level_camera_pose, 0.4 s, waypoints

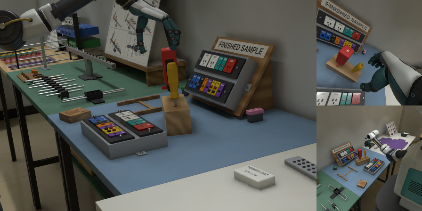R -24 208 1445, 0 100 0, 100 0 9, 67, tips 15 6 125, 21 88 125, 4 89 125, -13 89 122, -27 91 108. Base. Camera 455, -3 25 97, 99 10 0
R494552611500600500600500509067t500500500i500500500m500500500r500500500l500500500 B500500500

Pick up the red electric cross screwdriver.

R501552637500600500600500506068m500499500
